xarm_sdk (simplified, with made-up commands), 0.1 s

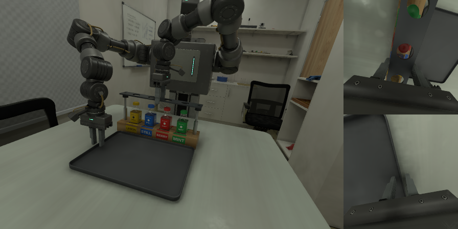R 569 -193 26, 0 0 -100, 2 -100 0, 25. L 363 -15 186, 1 -1 -100, 100 0 1, 55. Base. Camera 1042 237 370, -91 -25 -33, -30 95 9
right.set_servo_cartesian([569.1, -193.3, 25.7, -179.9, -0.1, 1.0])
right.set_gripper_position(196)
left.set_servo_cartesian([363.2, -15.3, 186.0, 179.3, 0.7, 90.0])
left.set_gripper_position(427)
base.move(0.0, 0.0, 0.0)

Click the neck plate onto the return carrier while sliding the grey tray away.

right.set_servo_cartesian([568.3, -193.7, 22.5, -179.9, -0.2, 1.0])
right.set_gripper_position(0)
left.set_servo_cartesian([362.3, -15.7, 165.8, 178.8, 0.6, 89.9])
left.set_gripper_position(352)
base.move(-0.1, 0.0, 0.0)
